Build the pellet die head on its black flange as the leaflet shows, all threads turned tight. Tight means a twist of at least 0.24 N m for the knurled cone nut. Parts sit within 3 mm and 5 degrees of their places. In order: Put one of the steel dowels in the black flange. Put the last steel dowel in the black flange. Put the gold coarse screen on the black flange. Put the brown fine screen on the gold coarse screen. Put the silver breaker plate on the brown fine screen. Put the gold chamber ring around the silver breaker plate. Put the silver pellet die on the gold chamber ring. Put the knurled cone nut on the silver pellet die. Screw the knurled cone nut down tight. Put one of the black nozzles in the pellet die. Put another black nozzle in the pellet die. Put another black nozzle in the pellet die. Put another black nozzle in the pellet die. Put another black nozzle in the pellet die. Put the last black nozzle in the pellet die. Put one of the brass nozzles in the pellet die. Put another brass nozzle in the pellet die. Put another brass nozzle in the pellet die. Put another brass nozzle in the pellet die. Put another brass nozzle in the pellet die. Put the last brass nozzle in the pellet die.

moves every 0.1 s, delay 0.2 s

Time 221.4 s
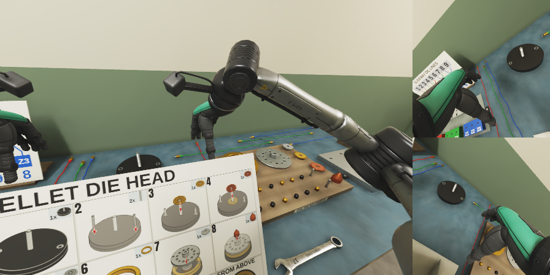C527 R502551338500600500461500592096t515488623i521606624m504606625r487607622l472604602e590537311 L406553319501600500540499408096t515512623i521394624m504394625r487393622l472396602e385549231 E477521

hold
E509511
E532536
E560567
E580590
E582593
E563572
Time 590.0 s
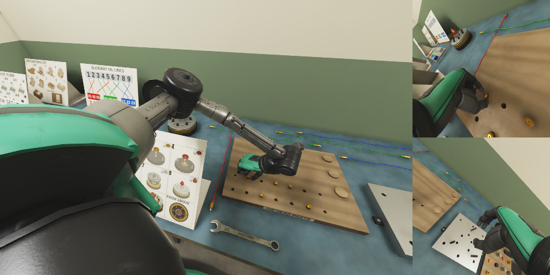C541 R658562287500600500523500597031t515523624i524570625m506570625r490540566l479539560e616549198 L542627341500600500561500421009t515470624i515436626m506457574r490459566l478461559e485541339 E543540

Lt500496500i500501500
Lt500498499i500504499
L500501499500500501500t500494498i501508497m500500499r500500499l501500499
Lt501490496i502512495m500500497r500500497l501500497
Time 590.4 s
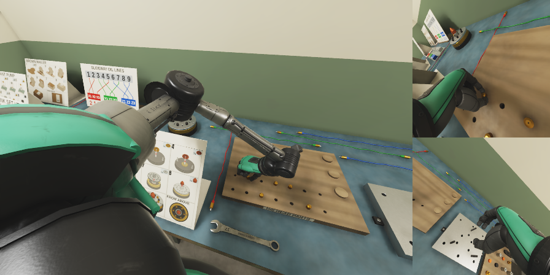C541 R658562287500600500523500597031t515523624i524570625m506570625r490540566l479539560e616549198 L542628342500600500561500421003t515466625i516440626m506456574r490459566l478461559e485542339 E543540

Lt501489497i502512496
L500499500m500500497r500500497l501500497
L500494500m500500497r500500497l501500498
L499487501m500500497l501500498
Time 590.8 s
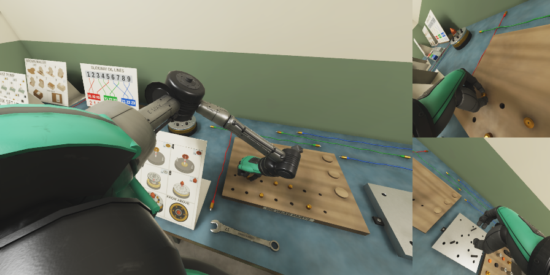C541 R658563287500600500523500597031t515523624i524570625m506570625r490540566l479539560e616549198 L542629341499600500561501421001t515465624i516442625m506456572r490460563l479461557e485543339 E543540

L496477505500501499500m500500497r500500497l500500498e491484504
L491470511500503500500e483480506
L481467524500506500500t501489496m500500497r500499497l500500498e469478508
L472467536500509500500
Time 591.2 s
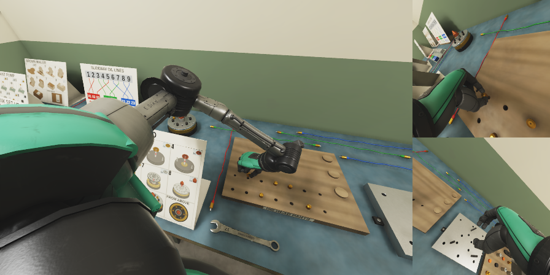C541 R658563287500600500523500597031t515523624i524570625m506570625r490540566l479539560e615549198 L541622343500600500561500420002t515466624i516442626m506456568r490460560l479461554e483540340 E543540

L464470546500511500500m500500497l500499498
L460473550500512500500
L459476552500513500500m500499497r500499499l500499499e439489497
L459478553500513500500e443493491
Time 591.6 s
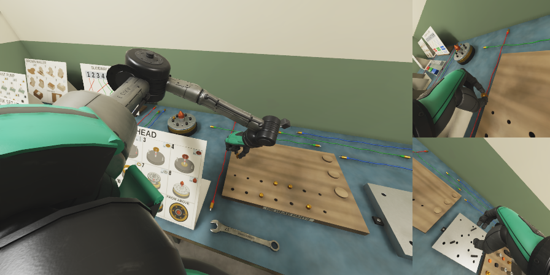C541 R658563287500600500523500597031t515523624i524570625m506570625r490540566l479539560e615549198 L529610358500600500550500413002t515465624i516442626m506456565r490459557l479460552e466531343 E543540

L459481554501514500500e445497487
L458484554501514501500t501490497r499499499l500499499e452503486
L458485555500514501500
L458486555500514500500
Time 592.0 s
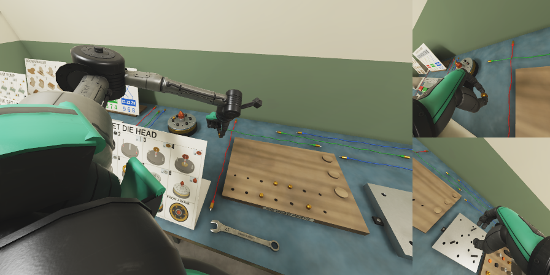C541 R658562287500600500523500597031t515523624i524570625m506570625r490540566l479539560e615549198 L512601380500600500532500405002t515465624i516442626m506455563r490458557l478459551e442528340 E543540

L457491555501514500500
L457492556501514500500
L457496556500514500500
L457499556500514500500
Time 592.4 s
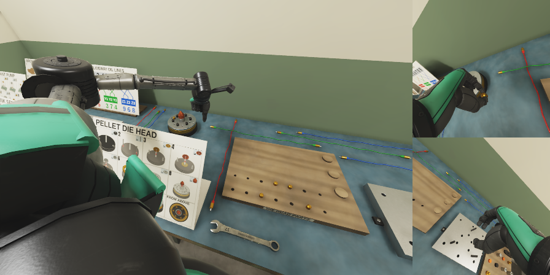C541 R658563287500600500523500597031t515523624i524570625m506570625r490540566l479539560e616549198 L497597399500600500516499401002t515465624i516442626m506455563r490457556l478458551e427531334 E543540

L458504556501514500500
L458510555501513500500e514499509
L461519552500512500500e526499515
L465525547500511500500
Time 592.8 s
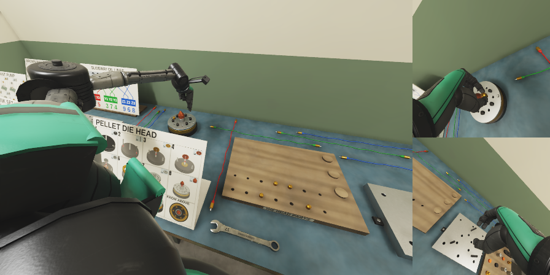C541 R658563287500600500523500597031t515523624i524570625m506570625r490540566l479539560e616549198 L477597425500600499493499400002t515465624i516442626m506455563r490457556l478458551e425533332 E543540

L475532535501509500500
L485533523501506500500
L494529511
L499522504
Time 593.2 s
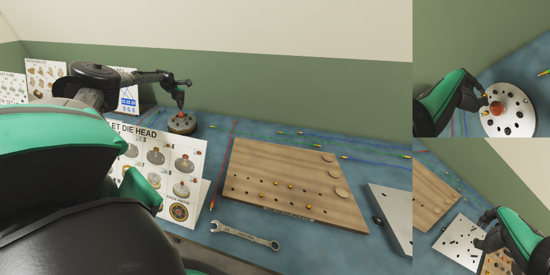C541 R658562287500600500523500597031t515523624i524570625m506570625r490540566l479539560e615549197 L464607441500600499479499402002t515465624i516442626m506455563r490457556l478458551e437536338 E543540

L501512500
hold
hold
hold
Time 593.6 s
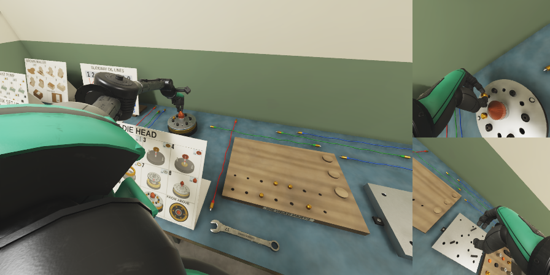C541 R658562287500600500523500597031t515523624i524570625m506570625r490540566l479539560e616549198 L462615443500600500478500402002t515465624i516442626m506455563r490457556l478458551e444543340 E543540

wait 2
L501502500501501500500
L501504500502502500500
L501507500
L500509499
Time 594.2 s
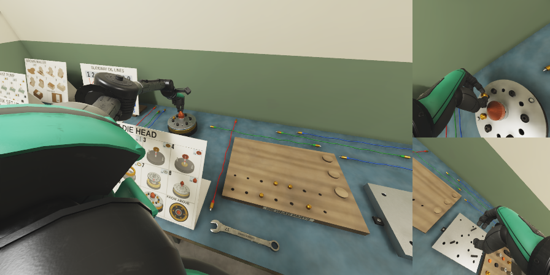C541 R658563287500600500523500597031t515523624i524570625m506570625r490540566l479539560e616549198 L463615443500600501477501403002t515465624i516442626m506455563r490457556l478458551e444543340 E543540

hold
L500502500
L500500500
hold
